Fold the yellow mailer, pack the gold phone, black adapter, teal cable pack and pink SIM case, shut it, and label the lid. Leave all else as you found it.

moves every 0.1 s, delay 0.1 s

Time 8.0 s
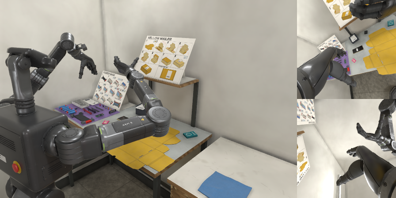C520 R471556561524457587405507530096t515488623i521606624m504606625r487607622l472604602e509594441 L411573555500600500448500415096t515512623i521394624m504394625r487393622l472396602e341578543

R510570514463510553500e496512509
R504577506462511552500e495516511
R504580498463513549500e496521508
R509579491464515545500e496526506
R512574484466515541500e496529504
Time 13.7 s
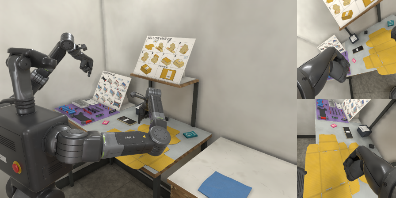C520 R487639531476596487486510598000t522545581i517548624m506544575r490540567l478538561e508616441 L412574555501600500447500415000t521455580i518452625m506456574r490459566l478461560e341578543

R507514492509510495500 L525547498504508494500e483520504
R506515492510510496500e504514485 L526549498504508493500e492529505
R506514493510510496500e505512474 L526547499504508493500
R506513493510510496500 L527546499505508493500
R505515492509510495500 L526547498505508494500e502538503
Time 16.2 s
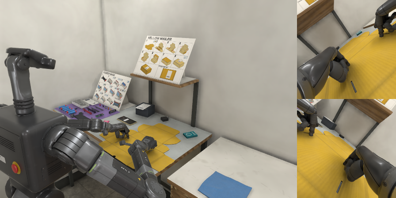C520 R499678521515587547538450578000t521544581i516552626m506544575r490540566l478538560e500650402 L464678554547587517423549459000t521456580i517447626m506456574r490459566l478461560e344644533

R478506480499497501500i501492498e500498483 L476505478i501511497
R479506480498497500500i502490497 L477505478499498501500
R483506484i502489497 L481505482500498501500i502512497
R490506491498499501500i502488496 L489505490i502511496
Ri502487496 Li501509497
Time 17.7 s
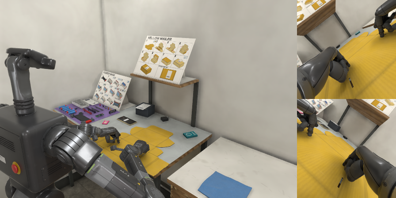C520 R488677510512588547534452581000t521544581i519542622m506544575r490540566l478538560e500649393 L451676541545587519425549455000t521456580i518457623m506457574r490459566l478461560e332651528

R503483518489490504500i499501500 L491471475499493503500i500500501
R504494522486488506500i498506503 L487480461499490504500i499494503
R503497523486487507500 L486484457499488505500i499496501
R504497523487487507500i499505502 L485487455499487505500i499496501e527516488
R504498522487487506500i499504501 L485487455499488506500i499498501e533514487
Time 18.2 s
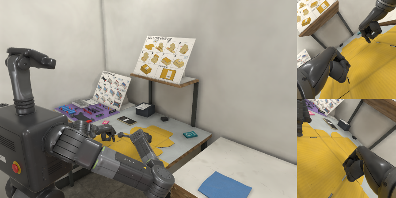C520 R489671519497596529521472594000t521544580i518545624m506544575r490540566l478538560e508637405 L446665526537590524430544444000t521456580i518455623m506457574r490459566l478461560e337652527

R503498523487487506500i500502501 L485488455499488506500e538515484
R503498524486487507500 L485488455499487506500e543514479
R502499523487487507500 L489491468499490504500i500498501e533510484
R502499524487487506500i499501500 L494494483
R502502523487487506500 Li500499500
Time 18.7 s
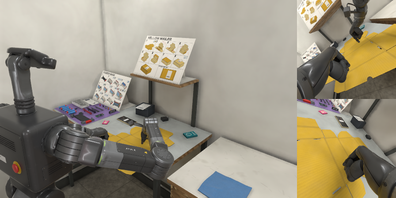C520 R491671530482598504501496600000t521544580i518547624m506544575r490540566l478538560e509630425 L440660507526592528439538431000t521456580i518452625m506457574r490459566l478461560e354658520

R501503523488487505500
R500509515492491504500
R500515507496496502500i500499500
R501520500 Li499498501
R500520499i500500501
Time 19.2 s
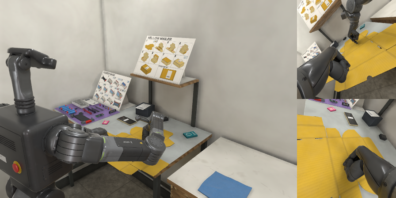C520 R491676538475596486485510598000t521544580i517548624m506544575r490540566l478538560e503628443 L440660507525593528439538430000t521456580i518454624m506457574r490459566l478461560e356659519

R499518497
hold
Ri499507502
hold
Ri498509503
Ri498510503 Li500499500
Lt499500511i499488503m500500507r500501502
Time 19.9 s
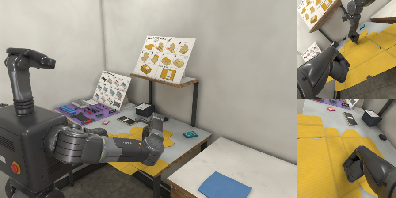C520 R491677539475596488485508599000t521543581i518542622m506544575r490540566l478538560e502629444 L440660506525593528439538430000t521456580i517452625m506457574r490459566l478461560e356659519

Ri498511503 Lt497511532i499470505m499493527r500501518l501502508
Ri498512504 Lt495536542i502453501m498467545r498485543l500496531
Lt495553530i503457497m498444541r497453552l496468547
Ri498512504 Lt497545511i505473496m499451522r497440535l496437533
Lt499523500i503488497m500472506r500455511l496445512
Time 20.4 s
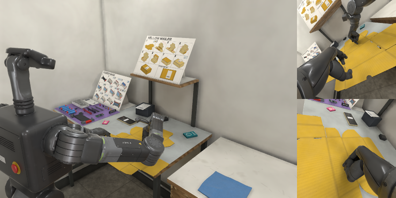C520 R491677539475596488485508599000t521544581i518543623m506544575r490540566l478538560e502629444 L440660506525593528439538430056t516487624i518407627m504427621r488445611l477456594e356659519

Ri498513504 Lt500508498m500486500r501480499l497470496
Ri498514504 Lt500503499m500493499r500488498l499489495
Ri497515504 Ll499493496
L500511500
Ri498514504 L500528500
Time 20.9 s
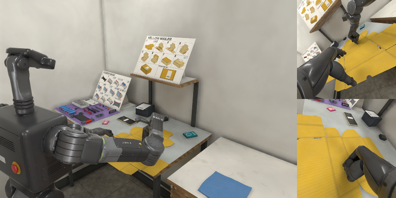C520 R491677538475596488485508599000t521544580i518543623m506544575r490540566l478538560e502629444 L440660506525593528439538430096t515512623i521395624m504394625r487394622l473400605e356659519

Ri498514504 L500537501
Ri498515504 L501533503
Ri497516504 L503526505e489503499
L505521506
L508515509
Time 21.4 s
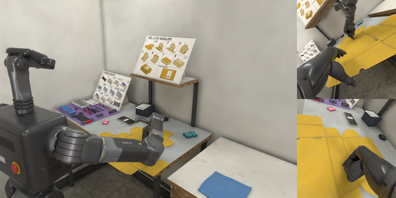C520 R491677538475596488485508599000t521544580i518544623m506544575r490540566l478538560e502629444 L440675506525593528439538430096t515513623i521395624m504394625r487393622l473399604e349662516

Ri497517504 L511508512
L510491512
L507472508
L506458508t500496501e518486511
Ri497518504 L508454510t500493502e522483513
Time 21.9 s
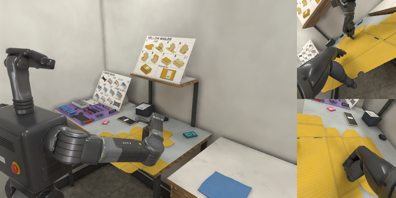C520 R491677538476596488485508599000t521544580i518544623m506544575r490540566l478538560e502629444 L444674510525593528439537431096t515518621i521395624m504394625r487393622l473399604e350661518

L511455513t500492503e524481513
Ri497518505 L513456515499500501500e525480512
Ri497519505 L516459519497500503500t501491503
R499518497i497521505 L519461524496500504500t501488504
L522465526495500505500t502488504
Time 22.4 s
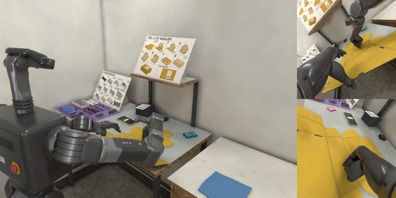C520 R491677538476596488485508599000t521544580i518546624m506544575r490540566l478538560e502629444 L448652515523594526438535430096t514518621i521395624m504394625r487393622l473399604e362652524

L524468528494500505500t502487504e524465515
L527471531494499505500t502487504e520455521
Ri497521505 L528475533495499505500t502487504e515450521
L529479535495499505500t502487504e513452517
L530481535495500504500e515460509
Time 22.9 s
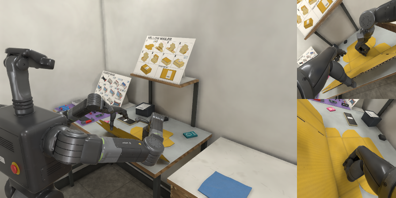C520 R491677538476596488485508599000t521544580i518546624m506544575r490540566l478538560e502629444 L459636528514598517435522427096t514512623i521395624m504394625r487393622l473399604e374633531

R499518496 L523486527496500503500e513475503
Lt501498500
Ri496522505 L497502498501500499500t501501499
Ri496523505 L487507486503500497500t500503499e488509503
L480512480504500496500t500504499e481506507
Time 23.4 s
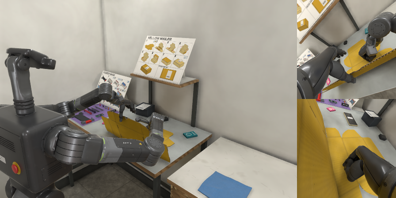C520 R491677538475596488485508599000t521544580i518545623m506544575r490540566l478538560e502629444 L467631537510599512434515426094t516504625i521395624m504394625r487393622l473399604e378622534

L479515479504500496500t500504499e481506507
Ri496524505 L479518479504500496500e483511504
Ri496523505 L480520479504500496500t500502499
L481521480504500497500t499501499
Ri496524505 L482523482504500497500t499500499
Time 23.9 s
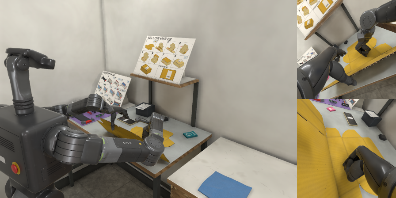C520 R491677538475596488485508599000t521544580i518545624m506544575r490540566l478538560e502629444 L458638526517597519436526428096t516510623i521395624m504394625r487393622l473399604e369627536

Ri496525505 L484525483504500497500t499498500
L484526483504500496500t499496501i500501500m500501500r500501500l499500500
R500507496 L480522481t499492503i500506501m500507500r500506500l500506503
R501490498e504491499 L473514479500501498500t500494502i500511501m500512500r500512500l500510505e485512498
R504473500499501500500 L468499493495502501500t500497501i500514501m500512500r500511500l500510504e477501506
